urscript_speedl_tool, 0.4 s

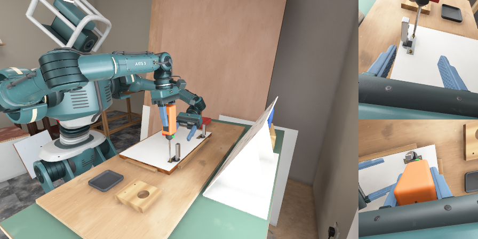R -39 226 658, 11 99 -7, -51 -1 -86, 42. L 1 327 754, -44 49 -75, -86 1 51, 74. Base. Camera 430, 0 32 95, 100 1 0

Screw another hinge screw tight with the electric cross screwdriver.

speedl(in_tool([0.000, 0.001, 0.004, 0.00, 0.00, 0.00]), a=5) # right
rq_move(180) # right
speedl(in_tool([0.000, 0.000, 0.000, 0.00, 0.00, 0.00]), a=5) # left
rq_move(83) # left
set_base([0.000, 0.000, 0.000])
